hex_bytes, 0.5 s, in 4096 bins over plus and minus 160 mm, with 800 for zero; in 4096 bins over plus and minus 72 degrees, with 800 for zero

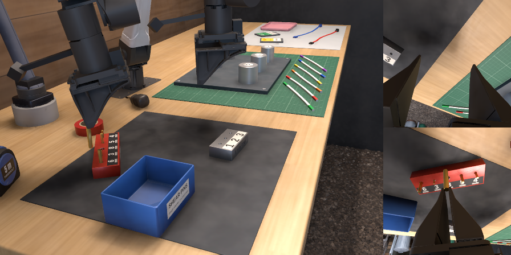R -193 258 616, 19 98 4, -18 -1 98, 7. L 10 229 793, 3 100 -2, -1 2 100, 75. Camera 1190, -1 41 91, 100 3 0

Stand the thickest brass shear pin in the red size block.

71080C83C8057EC7FDFAD800800800800800800000
